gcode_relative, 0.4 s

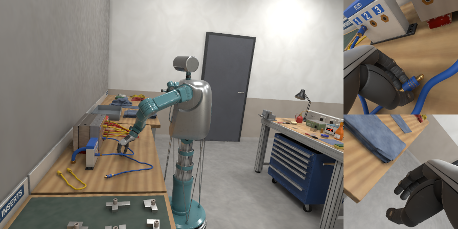R 274 -505 238, 0 0 -100, 35 -94 0, 28, tips 15 25 124, 21 69 125, 4 68 125. L 413 348 16, 12 -5 -99, -53 -85 -2, 15, tips 15 -30 124, 21 -61 125, 4 -58 125. Base. Camera -75 1731 633, 12 -97 -22, -99 -14 8

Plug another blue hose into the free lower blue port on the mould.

T2 G91 G1 X0.0 Y0.0 Z0.0 A0.0 B0.0 C0.0 S0.0
T2 M100 (thumb) 5.1 -40.4 -19.8
T2 M100 (index) -0.9 25.3 -12.1
T2 M100 (middle) 0.9 9.5 -6.9
